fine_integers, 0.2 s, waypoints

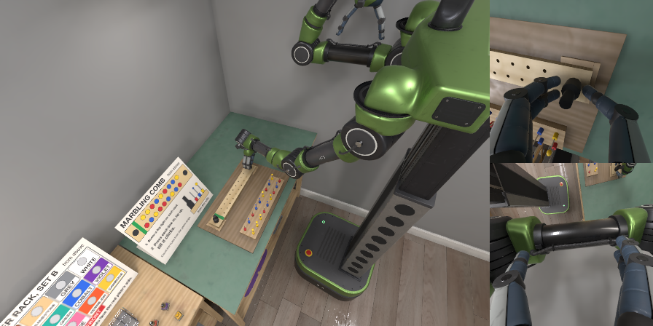R 260 -220 1526, 0 0 -100, 100 0 0, 126, tips 0 -75 146, 12 74 147, -12 74 147. L 625 65 853, -4 22 -98, 15 -96 -22, 32, tips 0 25 146, 12 -24 147, -12 -24 147. Base. Camera 77 759 1898, 42 -50 -76, -83 -55 -9
25998,-22005,152552,-22207,-22205,29,12610,0,-7484,14559,1151,7362,14674,-1152,7362,14674,62453,6456,85301,-29120,-2284,268,3239,0,2524,14557,1151,-2411,14651,-1152,-2439,14663,0,0,0

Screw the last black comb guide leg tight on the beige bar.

25999,-22025,152546,-22207,-22206,26,12610,0,-7483,14560,1151,7360,14675,-1152,7360,14675,62531,6396,85307,-27139,-11371,1236,3182,0,2516,14561,1151,-2390,14643,-1151,-2450,14659,0,1,2
